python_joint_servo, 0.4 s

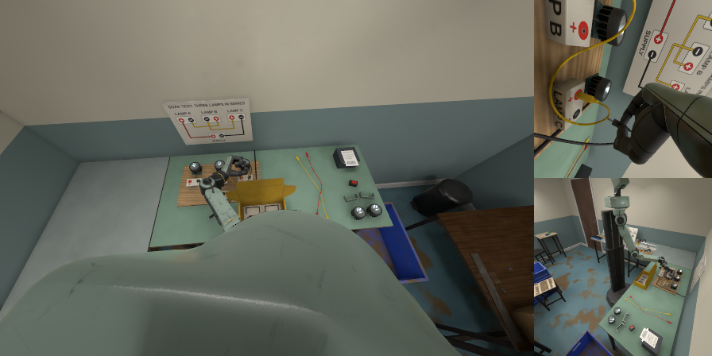R joints -54 16 65 -76 -67 16, 588 292 134, 55 -76 -35, 81 59 1, 0, tips 23 42 129, 25 65 132, 8 54 75, -14 52 67. Torso joints 787. Base. Camera 94 21 950, 48 15 -86, 31 -95 0
arm.servo_j([-0.936, 0.284, 1.133, -1.329, -1.175, 0.284])
arm.gripper.move(0.000)
arm.move_thumb(0.023, 0.042, 0.129)
arm.move_index(0.025, 0.065, 0.132)
arm.move_middle(0.008, 0.054, 0.075)
arm.move_ring(-0.014, 0.052, 0.067)
torso.move(0.787)
base.move(0.000, 0.000, 0.000)

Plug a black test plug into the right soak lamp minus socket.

arm.servo_j([-0.924, 0.289, 1.021, -1.369, -1.132, 0.386])
arm.move_thumb(0.025, 0.057, 0.121)
arm.move_index(0.028, 0.051, 0.122)
arm.move_ring(-0.014, 0.052, 0.068)
